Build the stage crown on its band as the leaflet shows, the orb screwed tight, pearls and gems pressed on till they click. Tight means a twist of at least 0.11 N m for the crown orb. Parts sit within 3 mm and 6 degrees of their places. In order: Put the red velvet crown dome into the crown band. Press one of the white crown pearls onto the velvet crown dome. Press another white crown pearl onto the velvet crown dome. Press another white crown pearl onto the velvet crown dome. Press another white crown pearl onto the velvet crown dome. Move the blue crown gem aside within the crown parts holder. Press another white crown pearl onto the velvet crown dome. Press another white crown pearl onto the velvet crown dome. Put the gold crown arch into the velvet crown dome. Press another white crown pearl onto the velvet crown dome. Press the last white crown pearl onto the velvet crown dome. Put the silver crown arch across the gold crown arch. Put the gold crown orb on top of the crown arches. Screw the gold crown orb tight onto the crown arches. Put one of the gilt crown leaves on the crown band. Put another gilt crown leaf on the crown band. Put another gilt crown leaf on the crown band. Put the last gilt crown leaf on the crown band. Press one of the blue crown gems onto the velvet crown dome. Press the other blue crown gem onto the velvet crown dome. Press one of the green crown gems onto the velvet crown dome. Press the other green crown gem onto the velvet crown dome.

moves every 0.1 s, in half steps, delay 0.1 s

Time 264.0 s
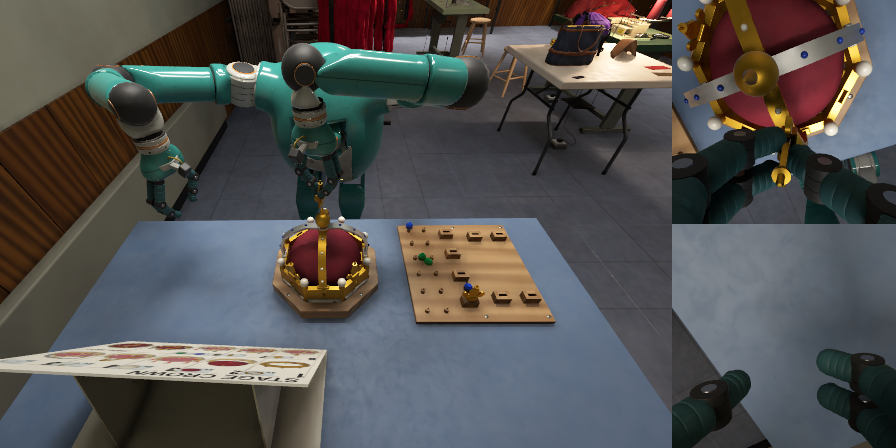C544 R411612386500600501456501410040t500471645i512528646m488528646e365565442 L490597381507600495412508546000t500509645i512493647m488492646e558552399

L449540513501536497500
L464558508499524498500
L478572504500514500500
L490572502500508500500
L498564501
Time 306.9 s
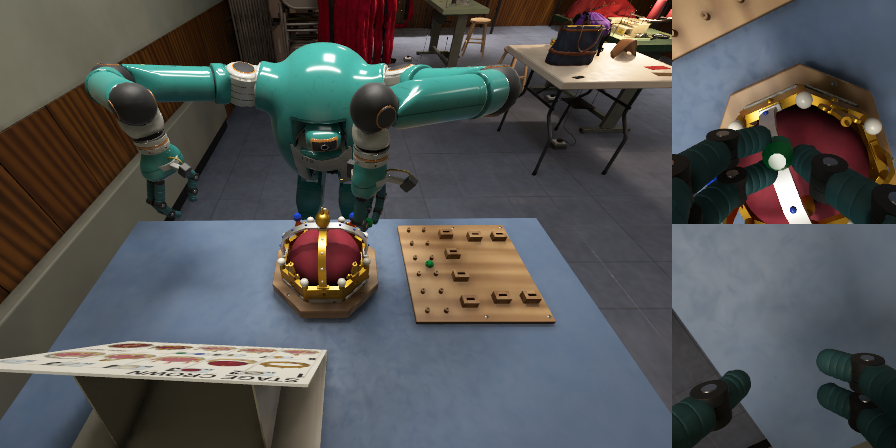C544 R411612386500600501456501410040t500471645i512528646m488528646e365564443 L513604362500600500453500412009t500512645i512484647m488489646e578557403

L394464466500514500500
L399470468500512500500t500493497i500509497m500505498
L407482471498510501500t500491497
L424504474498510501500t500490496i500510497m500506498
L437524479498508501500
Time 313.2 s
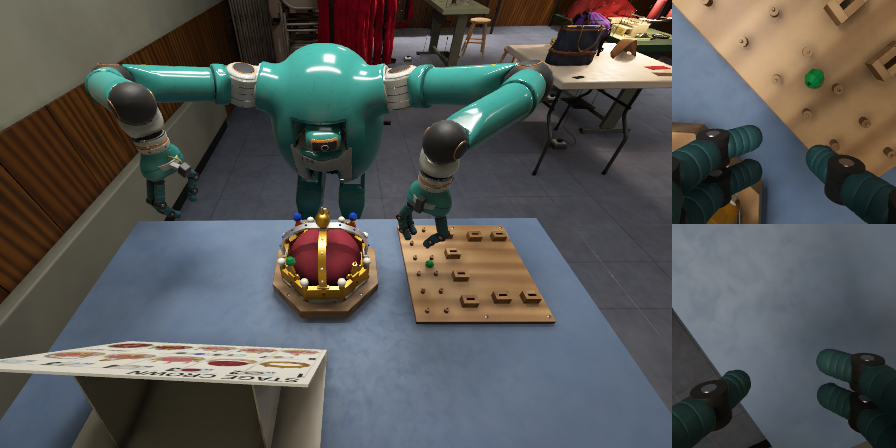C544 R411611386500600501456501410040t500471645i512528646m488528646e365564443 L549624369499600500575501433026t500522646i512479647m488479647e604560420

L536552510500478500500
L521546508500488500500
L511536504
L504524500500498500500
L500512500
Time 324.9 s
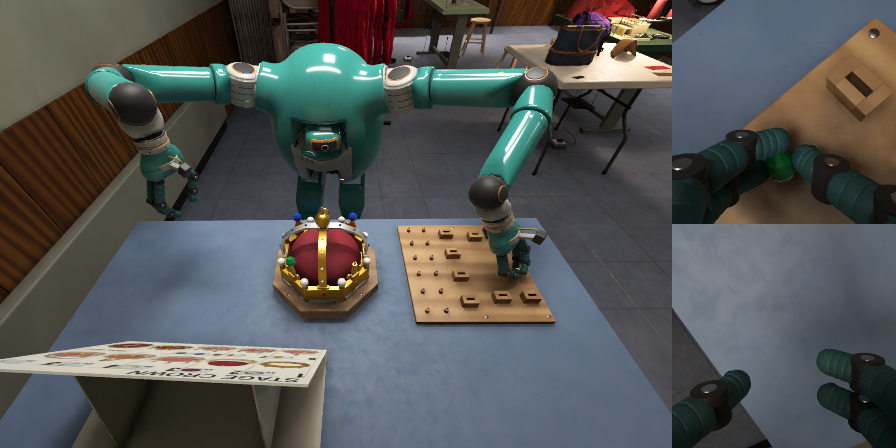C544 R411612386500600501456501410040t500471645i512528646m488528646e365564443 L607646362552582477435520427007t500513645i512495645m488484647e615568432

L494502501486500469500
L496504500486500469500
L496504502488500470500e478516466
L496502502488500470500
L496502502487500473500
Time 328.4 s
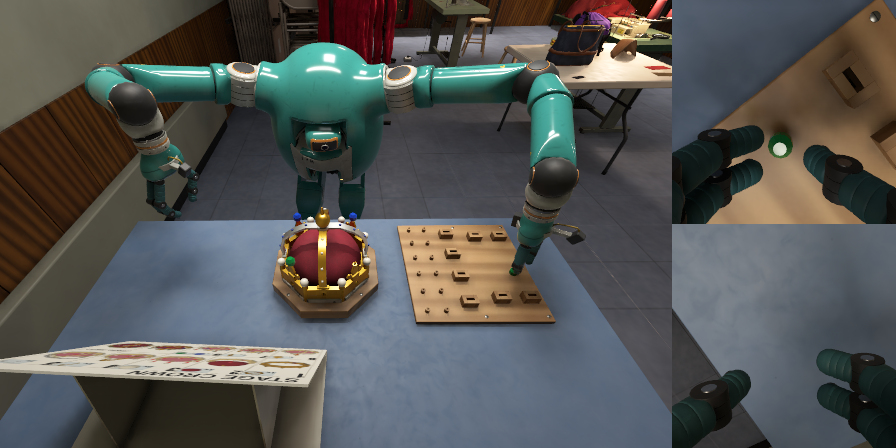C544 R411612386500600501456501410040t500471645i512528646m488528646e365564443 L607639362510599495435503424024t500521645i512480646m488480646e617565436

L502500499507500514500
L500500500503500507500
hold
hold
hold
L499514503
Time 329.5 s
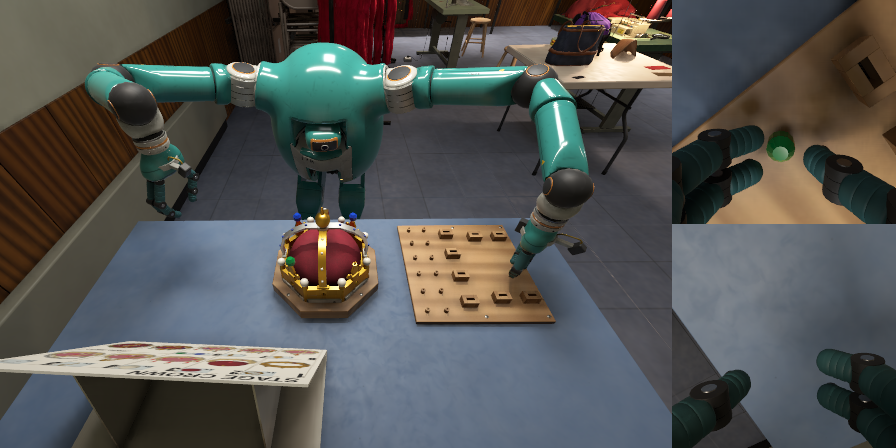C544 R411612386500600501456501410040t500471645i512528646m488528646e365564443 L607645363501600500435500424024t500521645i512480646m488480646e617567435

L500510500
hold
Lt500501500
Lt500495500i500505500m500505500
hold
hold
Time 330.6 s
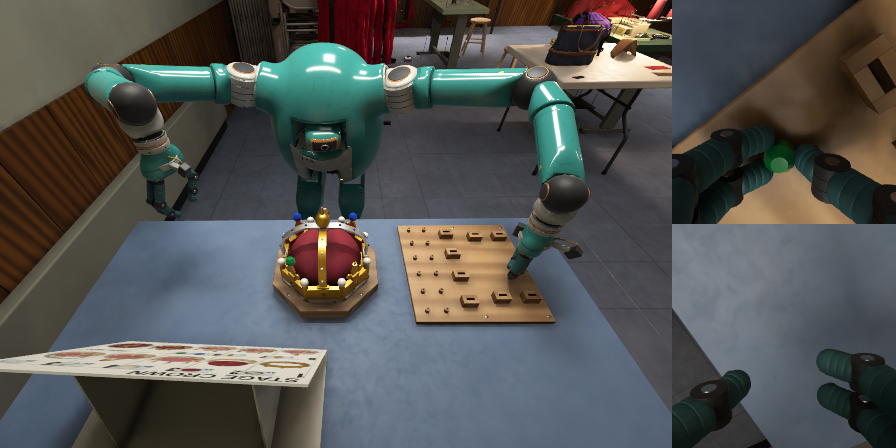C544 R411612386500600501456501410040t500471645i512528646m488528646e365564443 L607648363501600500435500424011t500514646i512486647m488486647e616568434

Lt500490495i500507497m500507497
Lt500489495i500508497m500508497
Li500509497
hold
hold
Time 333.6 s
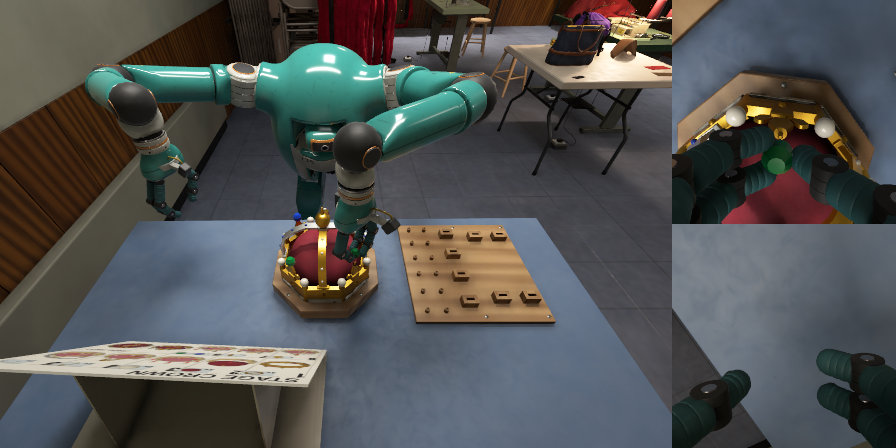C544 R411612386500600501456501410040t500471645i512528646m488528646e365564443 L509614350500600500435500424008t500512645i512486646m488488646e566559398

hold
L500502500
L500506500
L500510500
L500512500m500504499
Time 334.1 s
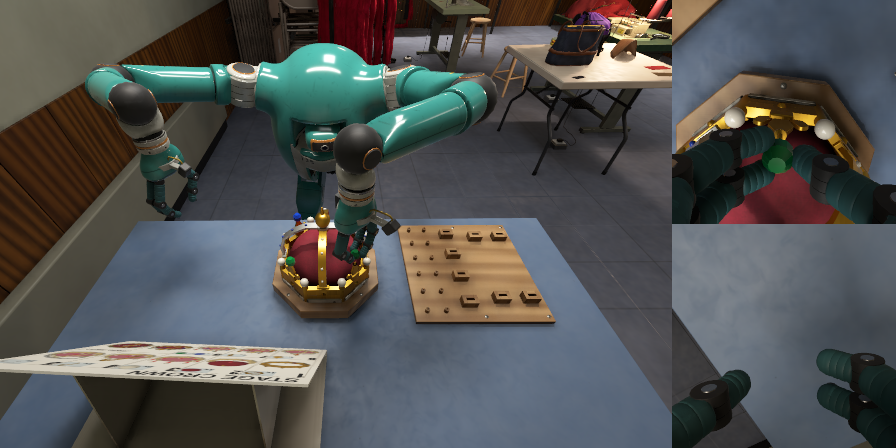C544 R411612386500600501456501410040t500471645i512528646m488528646e365564443 L509615350500600500435500424009t500513645i512486646m488487646e566559398

L500512500
L498510501
L498510501
L499510498
L499510498
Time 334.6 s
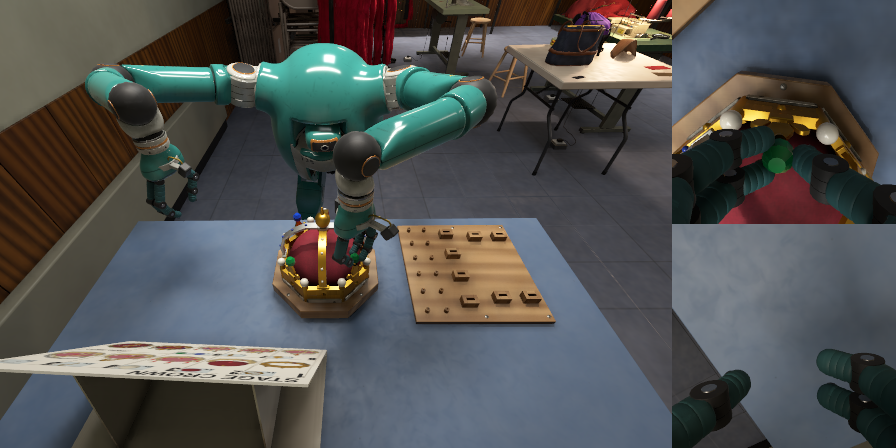C544 R411612386500600501456501410040t500471645i512528646m488528646e365564443 L509618350500600500435500424009t500513645i512486646m488487647e566560398

L500508500
L500508500i500508497m500505498
L500508500t500493497
L500508500
L500510500t500492497
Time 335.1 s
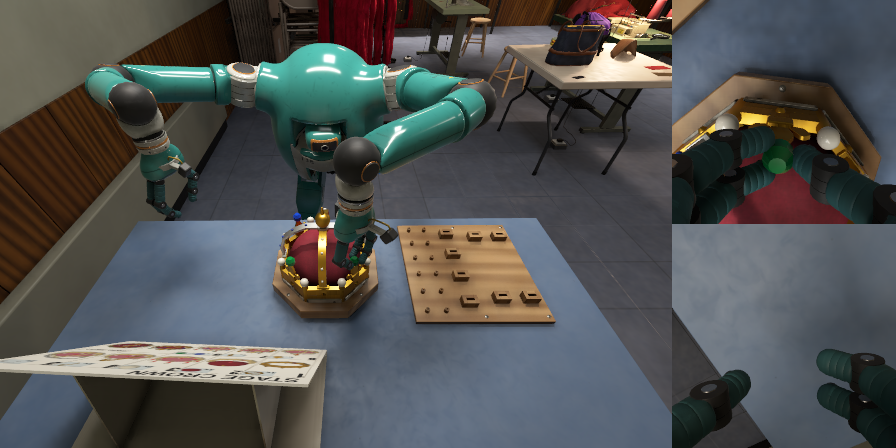C544 R411612386500600501456501410040t500471645i512528646m488528646e365564443 L509620350500600500435500424008t500513645i512486646m488488646e566561398

L500510500t500491496i500509497m500506498
L500500500
hold
hold
hold
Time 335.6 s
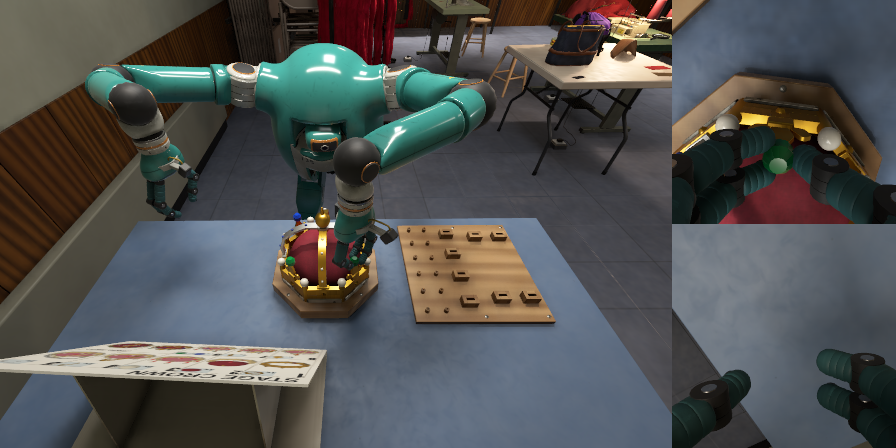C544 R411612386500600501456501410040t500471645i512528646m488528646e365564443 L509620350500600500435500424008t500513645i512487646m488488646e567561398

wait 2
Lt500493498i500507498m500504499
Lt500498499i500502499m500501499
Lt500501500i500499500m500499500
Lt500502500i500498500m500498500
Lt500503500i500496500m500496500
Lt500504500i500496500m500496500
Li500496500m500496500
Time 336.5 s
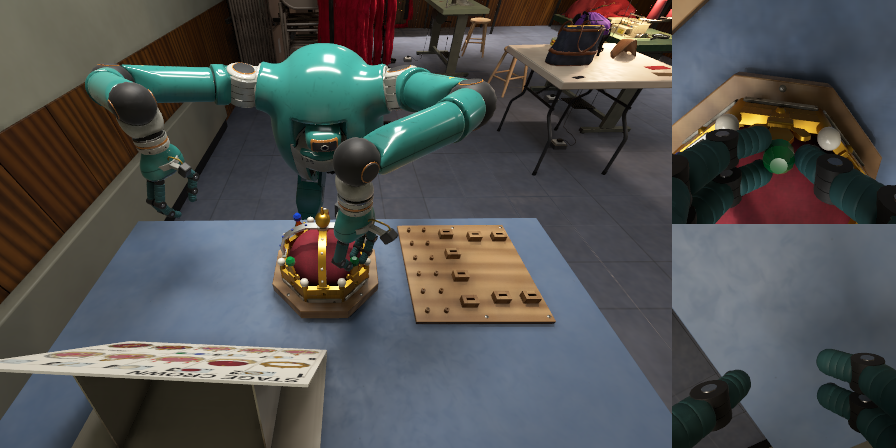C544 R411612386500600501456501410040t500471645i512528646m488528646e365564443 L509620350500600500435500424014t500516645i512484646m488485646e567561398

Li500498500
Lt500502500i500500501
Li500501500
L500496500t500506500i500496500m500495500
L500482500t500514500i500487500m500487500
L505466502500498500500t500521500i500479500m500479500
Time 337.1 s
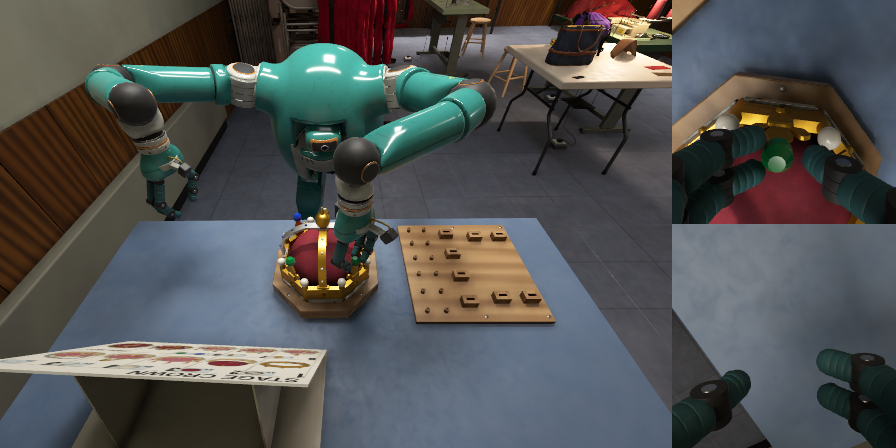C544 R411612386500600501456501410040t500471645i512528646m488528646e365564443 L509620350500600500435500424024t500521645i512480646m488480646e567561398

L522456510500490500500t500520500i500479500m500479500
L542452518500478500500
L563448530500468500500t500507500
L580446538500460500500
L590446542500454500500
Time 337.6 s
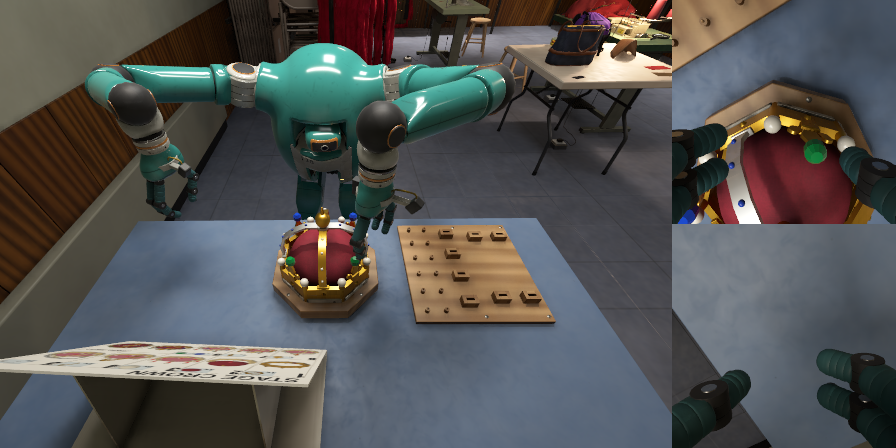C544 R411612386500600501456501410040t500471645i512528646m488528646e365564443 L520607355500600499450499413068t500543646i512458647m488458646e575556402

L590448542502454499500
L584456538502458499500
L573466534502462499500
L557478527502472499500
L539490517502480499500e526492528
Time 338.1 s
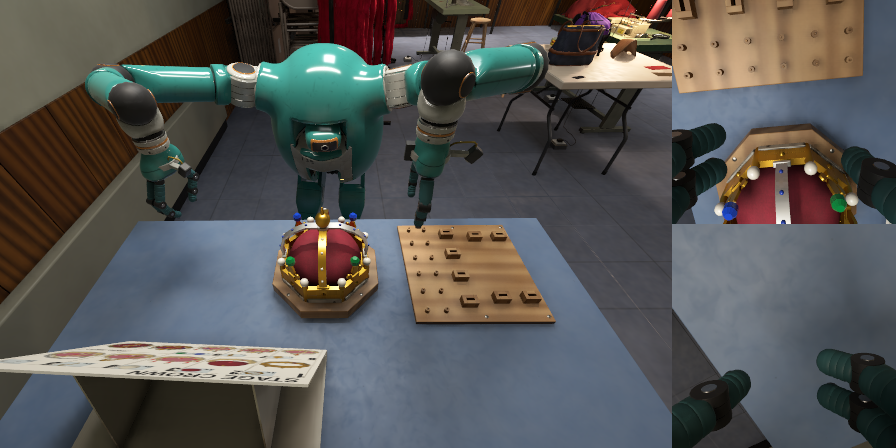C544 R411612386500600501456501410040t500471645i512528646m488528646e365564443 L542595365500600499488499401069t500544646i512457646m488457646e594551415

L522502510502488499500
L511506506500494500500
hold
hold
hold
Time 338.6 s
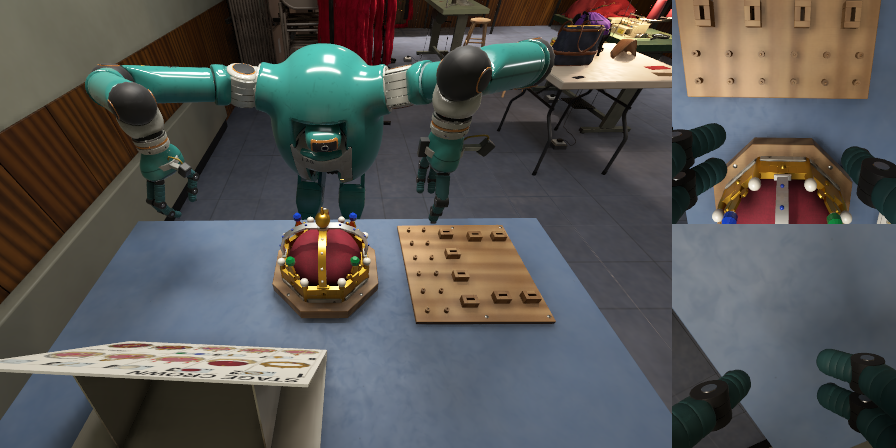C544 R411612386500600501456501410040t500471645i512528646m488528646e365564443 L547595367500600500496500400069t500544646i512457646m488457646e599550420

L500502500
hold
hold
hold
hold
hold
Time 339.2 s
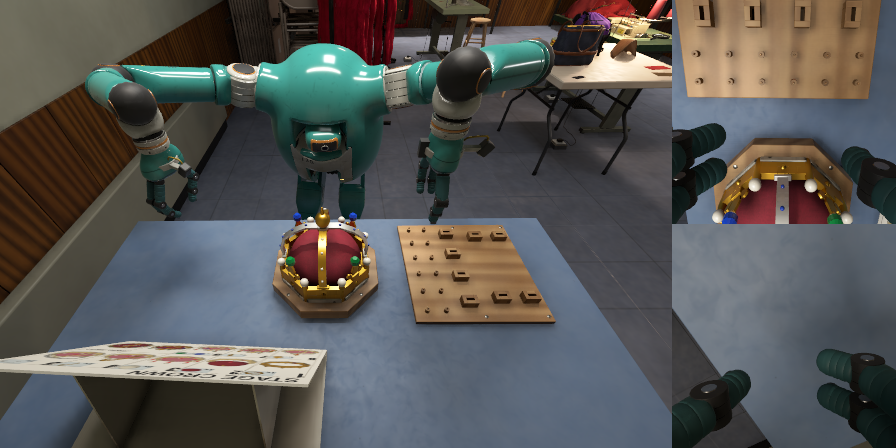C544 R411612386500600501456501410040t500471645i512528646m488528646e365564443 L547596367500600500496500400069t500544646i512457646m488457646e599550420

hold
hold
hold
hold
hold
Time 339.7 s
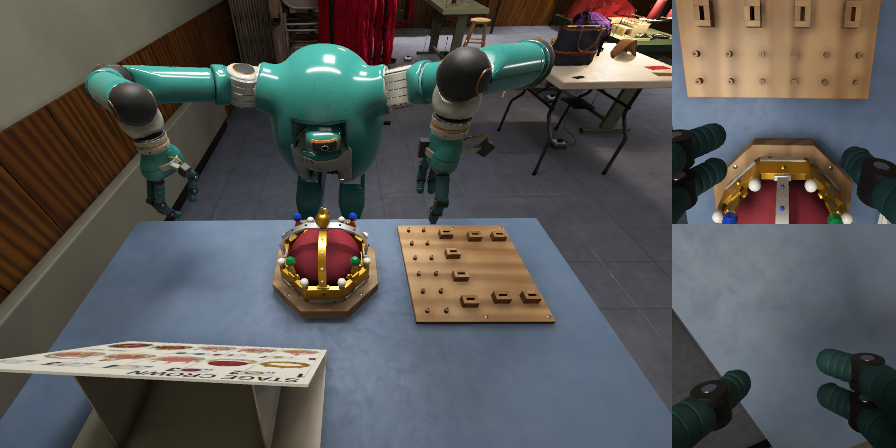C544 R411612386500600501456501410040t500471645i512528646m488528646e365564443 L547596367500600500496500400069t500544646i512457646m488457646e599550420

done
